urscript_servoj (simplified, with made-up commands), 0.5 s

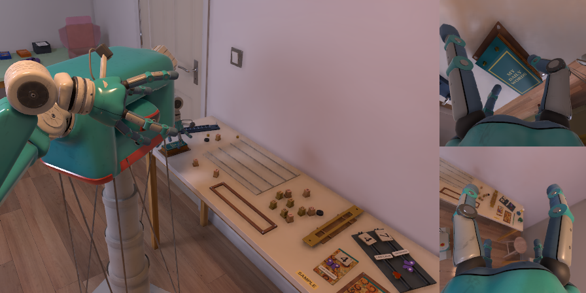R joints 33 72 24 122 -68 73 -80, 376 -285 620, 54 77 -34, 77 -61 -15, 126, tips 0 -73 123, 72 0 123, 0 72 123, -72 0 123. L joints -52 -6 49 123 38 -89 95, -74 490 42, 1 -2 -100, 88 -47 2, 67, tips 0 41 124, 93 0 112, 0 -40 123, -94 0 110. Torso joints 581. Base. Camera 728 -792 898, -35 79 -50, 90 43 5
right: servoj([0.5807, 1.2486, 0.4105, 2.1311, -1.1852, 1.2826, -1.3942])
right: rq_move(0)
right: set_thumb([0.000, -0.073, 0.123])
right: set_index([0.072, 0.000, 0.123])
right: set_middle([0.000, 0.072, 0.123])
right: set_ring([-0.072, 0.000, 0.123])
left: servoj([-0.9043, -0.0963, 0.8557, 2.1422, 0.6620, -1.5513, 1.6529])
left: rq_move(119)
left: set_thumb([0.000, 0.041, 0.124])
left: set_index([0.093, 0.000, 0.112])
left: set_middle([0.000, -0.040, 0.123])
left: set_ring([-0.094, 0.000, 0.110])
set_torso([0.581])
set_base([0.000, 0.000, 0.0000])

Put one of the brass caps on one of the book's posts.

right: servoj([0.5795, 1.2481, 0.4121, 2.1307, -1.1847, 1.2834, -1.3950])
left: servoj([-0.8906, 0.0052, 0.9293, 2.1841, 0.7476, -1.6671, 1.7162])
left: rq_move(118)
left: set_index([0.096, 0.000, 0.108])
left: set_ring([-0.096, 0.000, 0.108])
set_base([0.000, 0.000, 0.0001])
